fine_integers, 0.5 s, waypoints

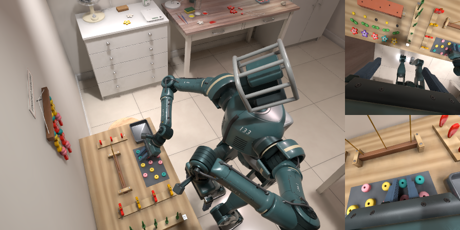R 510 -205 19, 71 -1 -70, -2 -100 -1, 22. L 415 206 369, 0 0 -100, 0 -100 0, 110. Base. Camera 632 484 1165, -27 -59 -76, -91 40 0
50974,-20549,1928,28981,-326,12113,2228,41525,20631,36869,-31400,-30,17,11000,0,0,0

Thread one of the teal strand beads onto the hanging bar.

52318,-21227,6677,29046,-314,11987,1588,41598,20636,36841,-31401,-32,27,11000,-20,13,1
